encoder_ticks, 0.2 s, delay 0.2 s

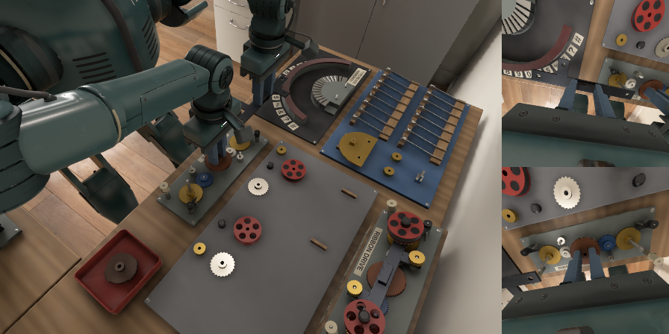R joints 112 14 -107 114 -74 72 -86, 336 0 45, 0 0 -100, 0 -100 0, 15. L joints 96 51 -82 129 101 -97 79, 336 168 88, -1 0 -100, 0 -100 0, 31. Torso joints 264. Base. Camera 604 -290 550, -31 49 -81, 82 57 2
3326,2213,832,3343,1208,2865,1068,15,3135,2623,1115,3512,3194,939,2946,31,264,0,0,2048

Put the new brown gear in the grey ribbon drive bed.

3320,2211,827,3346,1201,2861,1071,0,3135,2623,1115,3512,3195,938,2946,1,264,0,0,2048
